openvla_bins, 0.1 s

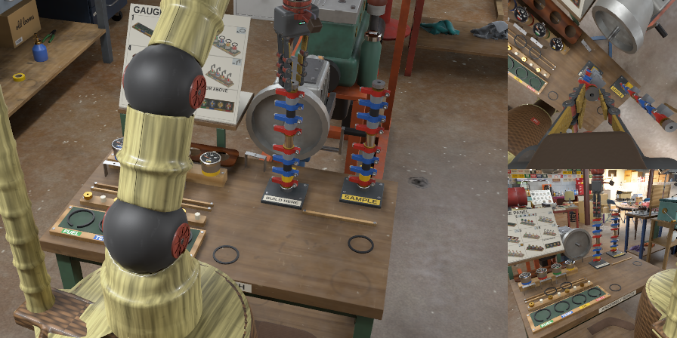R 93 -216 1467, -1 81 59, 88 -28 40, 28. Camera 1806, 2 -81 -59

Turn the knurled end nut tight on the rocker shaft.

128 128 128 128 139 136 46
